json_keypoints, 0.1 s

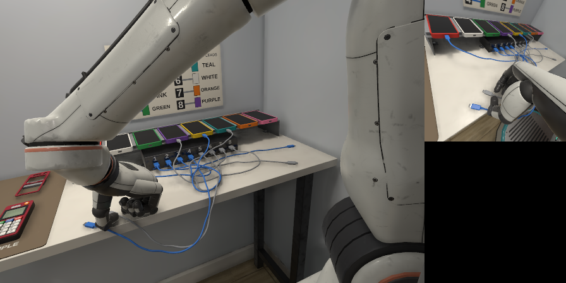R 434 310 -3, 21 24 -95, 63 -77 -5, 3, tips 25 49 154, 26 84 155, 9 61 105, -14 57 94, -30 56 85. Base. Camera -71 268 343, 87 -34 -36, -39 -92 -7
{"arm": {"points": [408.8, 281.4, 110.8, 427.0, 318.5, -2.5, 441.2, 301.0, -3.6], "thumb": [24.8, 48.9, 154.3], "index": [25.7, 84.0, 155.4], "middle": [9.1, 61.4, 105.5], "ring": [-14.4, 57.3, 94.0], "little": [-30.2, 55.6, 84.6]}, "base": [0.0, 0.0, 0.000]}

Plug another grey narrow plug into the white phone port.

{"arm": {"points": [408.5, 281.6, 107.2, 427.3, 317.9, -6.1, 439.9, 302.4, -7.2], "thumb": [24.8, 52.9, 154.3], "index": [25.7, 81.0, 156.4], "middle": [9.0, 61.6, 105.4], "ring": [-14.5, 57.4, 94.1], "little": [-30.4, 55.6, 84.6]}}
